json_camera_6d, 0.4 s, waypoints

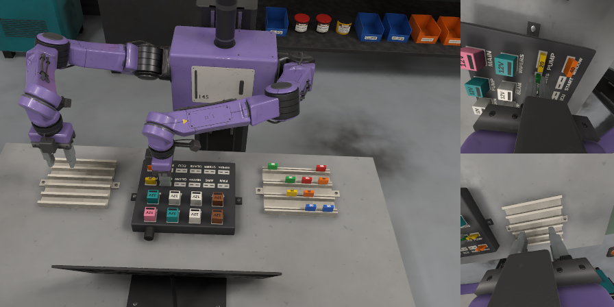R -449 19 1150, -5 67 74, -100 -4 -3, 46. L -185 75 1236, -5 67 74, 1 -74 67, 8. Base. Camera 1030, 5 -67 -74
{"right": {"position": [-0.449, 0.019, 1.150], "rotation": [-0.013, 0.738, -0.675, -0.999, -0.042, -0.027], "gripper": 0.046}, "left": {"position": [-0.185, 0.075, 1.236], "rotation": [-0.999, -0.038, -0.026, 0.010, -0.740, 0.672], "gripper": 0.008}, "base": [0.000, 0.000, 0.000]}

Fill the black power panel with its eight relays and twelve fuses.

{"right": {"position": [-0.449, 0.018, 1.150], "rotation": [-0.012, 0.737, -0.676, -0.999, -0.042, -0.028], "gripper": 0.046}, "left": {"position": [-0.186, 0.074, 1.235], "rotation": [-0.999, -0.039, -0.027, 0.010, -0.738, 0.674], "gripper": 0.028}, "base": [0.000, 0.000, 0.000]}
